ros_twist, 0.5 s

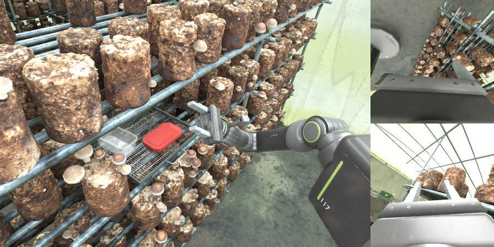R 495 -258 1462, 68 36 64, -3 -86 51, 60. L 638 246 1096, 15 -41 -90, 89 -35 30, 110. Camera 618 259 1850, -15 -77 -61, -99 14 7

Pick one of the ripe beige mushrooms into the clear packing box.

right_twist: {linear: {x: 0.114, y: -0.027, z: -0.037}, angular: {x: 1.02, y: 0.25, z: -0.24}}
right_gripper: {position: 0.060}
left_twist: {linear: {x: 0.000, y: 0.002, z: -0.001}, angular: {x: 0.00, y: 0.00, z: 0.00}}
left_gripper: {position: 0.110}
